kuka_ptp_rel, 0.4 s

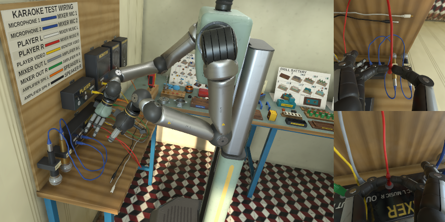R joints 40 13 -58 77 -55 -57 24, 581 3 121, 36 12 -93, 5 99 15, 5, tips 0 -14 130, 23 77 145, 0 9 132, -23 77 145. L joints -17 -4 11 133 -53 -84 -54, 431 217 223, 50 0 -87, 10 99 5, 5, tips 0 14 130, 23 -77 145, 0 -9 132, -23 -77 145. Torso joints 937. Base. Camera 174 1013 821, 4 -88 -48, -99 -10 9

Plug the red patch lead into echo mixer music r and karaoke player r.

R: PTP_REL {A1 0.83, A2 0.12, A3 -0.42, A4 -1.11, A5 0.18, A6 1.73, A7 -2.08}
R: GRIP(0.0)
L: PTP_REL {A1 0.15, A2 0.01, A3 -0.02, A4 -0.17, A5 0.02, A6 -0.05, A7 -0.01}
L: GRIP(0.0)
